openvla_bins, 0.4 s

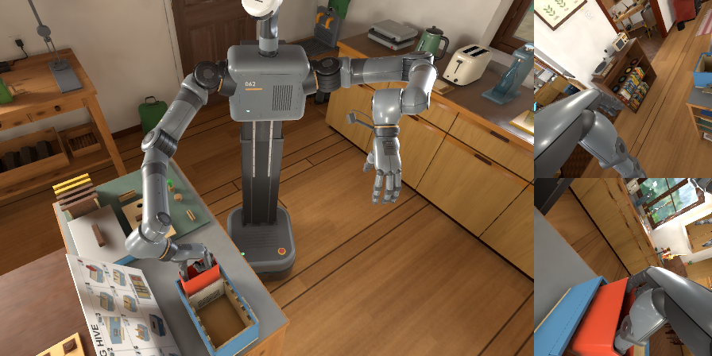R -203 286 972, 21 86 47, 87 -39 32, 49, tips 14 -3 124, 27 83 125, 6 44 75, -13 40 66. L 298 15 887, -3 69 73, -9 -73 68, 96, tips 17 13 122, 29 -106 123, 6 -107 125, -18 -107 121. Base. Camera 1088, 3 -69 -73

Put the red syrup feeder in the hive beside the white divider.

127 133 133 128 130 126 175 128 128 128 128 128 128 128 128 128 128 128 128 128 128 128 128 128 128 255 128 128 128 128 128 128 128 128 128 128 128 128 128 128 128
